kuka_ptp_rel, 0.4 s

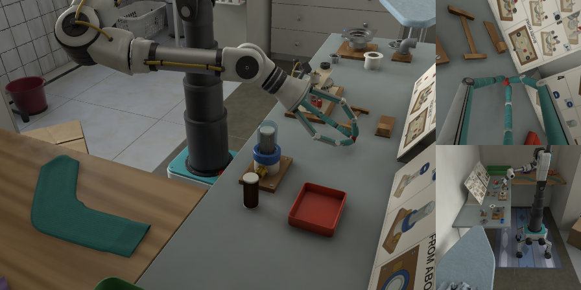R joints -6 55 -12 108 -146 30 -100, 574 -306 857, 81 17 -56, 45 -79 41, 12, tips 0 -15 199, 6 4 199, -13 8 199. Torso joints 434. Base. Camera 694 -1132 1377, -41 72 -56, 88 47 -5

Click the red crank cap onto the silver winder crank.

PTP_REL {A1 13.29, A2 0.77, A3 -6.77, A4 -1.52, A5 9.19, A6 19.68, A7 -3.02}
GRIP(0.0)
SET_middle({middle_x 1.1, middle_y -0.3, middle_z -0.2})
